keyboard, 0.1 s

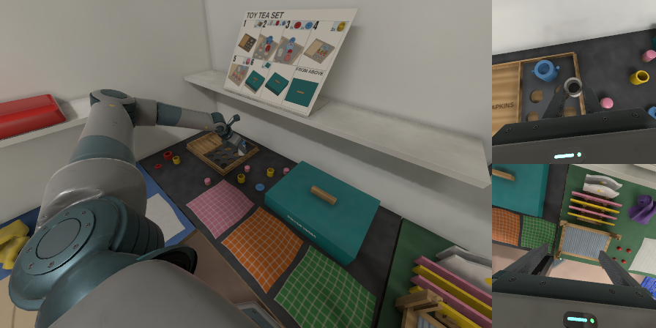R 474 244 -2, 0 100 0, 79 0 -62, 128. L -27 555 732, 37 84 39, 73 0 -69, 40. Base. Head 38 42. Camera 1391, 0 67 74, 100 0 0

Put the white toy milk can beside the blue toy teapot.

L> a14 f2 w12 x4
